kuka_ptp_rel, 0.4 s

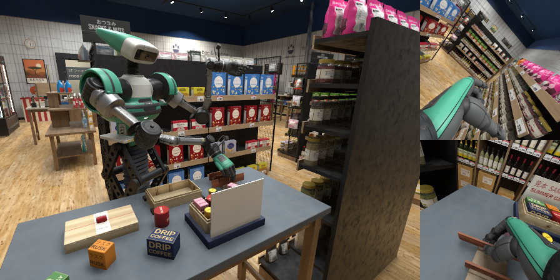R joints 54 -4 -87 63 8 -73 120, 520 130 48, 23 28 -93, 84 -53 5, 0, tips 15 38 124, 24 51 126, 6 53 125, -9 41 58, -21 41 53. L joints 41 33 10 130 -5 -98 105, 474 428 605, 99 1 -13, 2 -100 5, 72, tips 15 12 123, 15 -106 124, 6 -43 74, -10 -40 66, -21 -39 60. Torso joints 391. Base. Camera 892 -828 518, -45 85 -26, 88 47 1

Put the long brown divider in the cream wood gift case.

R: PTP_REL {A1 3.56, A2 7.69, A3 1.95, A4 16.61, A5 3.59, A6 -9.39, A7 -1.56}
R: GRIP(0.6)
R: SET_ring({ring_x -0.5, ring_y 0.8, ring_z -1.0})
R: SET_little({little_x -0.3, little_y 0.9, little_z -1.5})
L: PTP_REL {A1 0.17, A2 0.01, A3 -0.19, A4 -0.03, A5 -0.08, A6 -0.10, A7 0.03}
L: GRIP(71.6)
